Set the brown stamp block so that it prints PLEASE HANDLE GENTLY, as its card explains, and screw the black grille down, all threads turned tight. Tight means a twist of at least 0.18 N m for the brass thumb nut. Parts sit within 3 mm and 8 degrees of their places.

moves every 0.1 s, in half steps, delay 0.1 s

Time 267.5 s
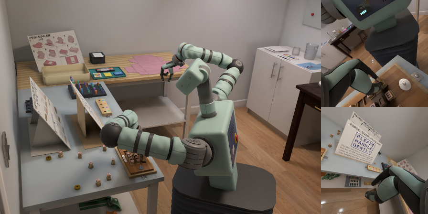C526 R518666679500600500405500530010t513523604i513555605m505536562e612642677 L494727582494597478408486463004t513474604i513451606m505463556e465661517

L503502503
L504500507502500499500
L503498501510500497500e497508490
L500498492519500492500e494516466
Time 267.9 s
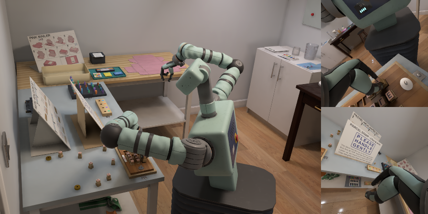C526 R518666680500600500405500530010t513523604i513555605m505536562e612642677 L495728583494597478408486463004t513474604i513451606m505463556e465662518

L496500489524500490500
L496502487524500490500
L498504486522500491500
L498506488519500492500
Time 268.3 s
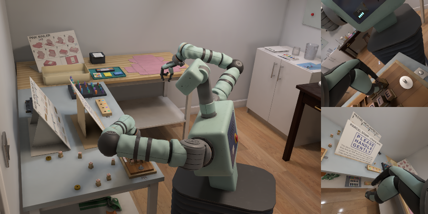C526 R518666679500600500404500530010t513523604i513555605m505536562e612642676 L494729582501600494408498462004t513474604i513451606m505463556e464666508

L500506492
L501504496503500497500
L501502497
hold
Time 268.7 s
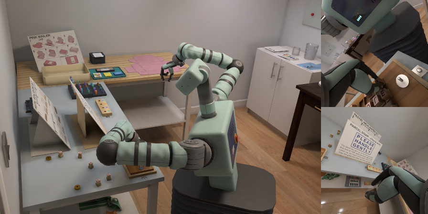C526 R518666680500600500405500530010t513523604i513555605m505536562e612642676 L494731581505600503408505462004t513474604i513451606m505463556e464671503

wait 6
Lt500497499i501503499
Lt500499500i500501500
Lt500501500i500499500
Lt500502500i500498500
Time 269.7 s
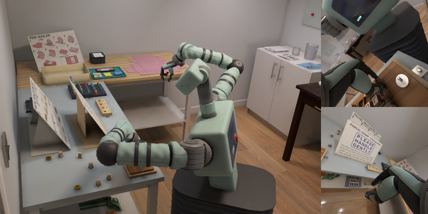C526 R518666680500600500405500530010t513523604i513555605m505536562e612642676 L494731581505600503408506462005t513474604i513450606m505463556e464671503

Lt500502500i500498500
Lt500503500i499497500
L501498497
Lt500503500
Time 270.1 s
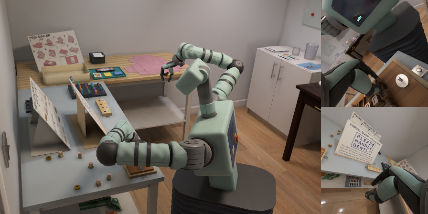C526 R518666680500600500405500530010t513523604i513555605m505536562e612642676 L494731581505600503408506462008t513476604i513448606m505463556e464671503

hold
Lt500503500
L499484496
L496458495500496500500t501503501
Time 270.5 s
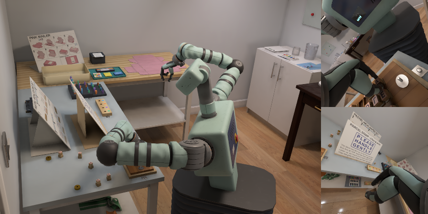C526 R518666680500600500405500530010t513523604i513555605m505536562e612642677 L494730581505600503408505462010t513478604i513447606m505463556e464671503

L482450483498478501500t500501500i500498499m500500501
L457462461496448501500t500498500m500501503e514460424
L436478442496426499500t500497500i500498500e525462398
L426490435496414499500m500501503e534466393
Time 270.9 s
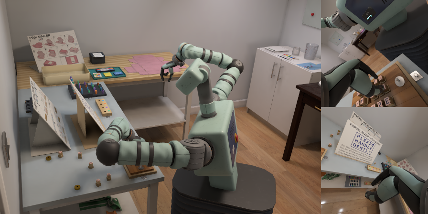C526 R518666680500600500405500530010t513523604i513555605m505536562e612642676 L487722575503600502422504438011t513478604i513446605m505464558e466664494

L423496434496412501500t499499500m500500502e541468402
L423496434496412501500m500500502e545468415
L424496436496410501500e545468430
L424498436496410501500m500499501e544466445
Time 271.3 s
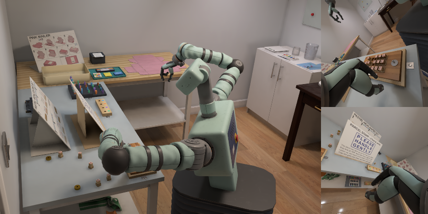C526 R518666679500600500404500530010t513523604i513555605m505536562e612642677 L469722561503600501478502402010t513477604i513444606m505464561e474657472

L426496435497414503500m500499501
L429496438497416503500m500499501
L432504443499422503500
L440514449497430503500m500500501
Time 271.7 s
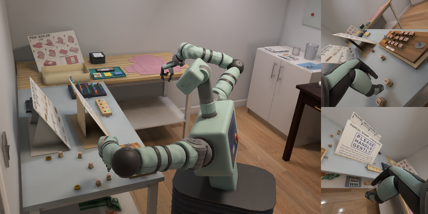C526 R519666679500600500405500530010t513523604i513555605m505536562e612642677 L453722547502600501542500409010t512477604i513444606m505464562e483651462

L457528463497448503500
L480544483499474503500
L494548495
L499538498
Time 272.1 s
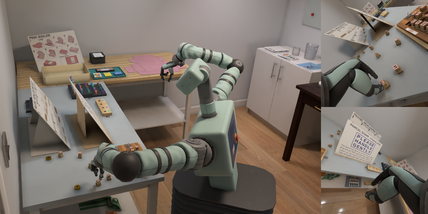C526 R518666679500600500405500530010t513523604i513555605m505536562e612642677 L445730541501600501568500427010t512477604i513445606m505464562e484653460

L501522497499500503500
L502508499
hold
hold
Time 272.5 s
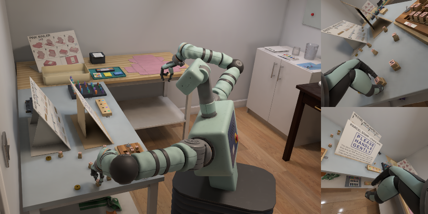C526 R518666679500600500405500530010t513523604i513555605m505536562e612642677 L445734541500600500568500427010t512477604i513445606m505464562e482656461

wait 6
L502496499
hold
hold
L501498502t500498500i500504500
L501498504500502500500t500496500i500506500
Lt500496500i500506500
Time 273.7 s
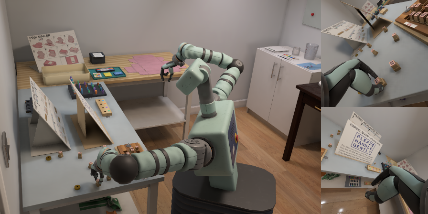C526 R518666679500600500405500530010t513523604i513555605m505536562e612642677 L445734541500600500568500427008t512476604i513446606m505464562e482657461

L502496499t500496500i501507499
Lt501500500i500504499
Lt501496499i501506498m500500499
Lt501494498m500500497
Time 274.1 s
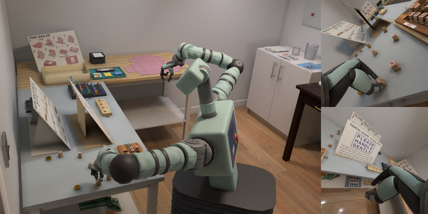C526 R518666679500600500405500530010t513523604i513555605m505536562e612642677 L445734541500600500568500426005t513475605i513451606m505464562e482656461

Lt500493498
Lm500500497
L502492499i501506499m500500497
L502470499
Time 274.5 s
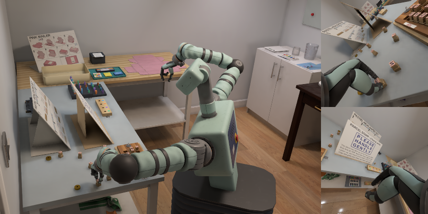C526 R518666679500600500405500530010t513523604i513555605m505536562e612642677 L445734541500600500568500426004t513474604i513451606m506463559e482656461

L503446503500502500500
L514432519498518501500i501506498m500499498
L529430539496536501500
L545454566492558500500e478472543
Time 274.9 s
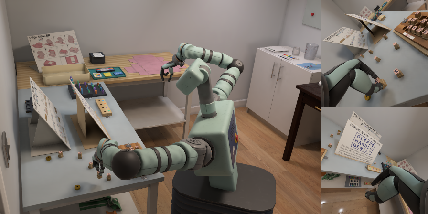C526 R518666679500600500405500530010t513523604i513555605m505536562e612642677 L447722544499600499560500420004t513474604i513451606m506463556e484652461

L561484588489578499500e457484570
L565496597487586498500
L566498599486588496500
L568498598487588493500
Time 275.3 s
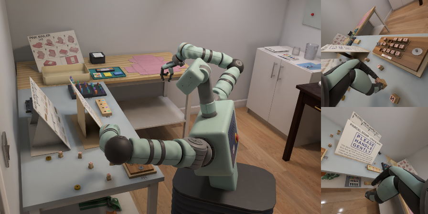C526 R518666679500600500405500530010t513523604i513555605m505536562e612642677 L459719563497599490507490401004t512474604i513451606m506462556e476648474

L567498596489586491500
L566498593489584491500
L563498587487580491500
L555498577488570489500e494526631
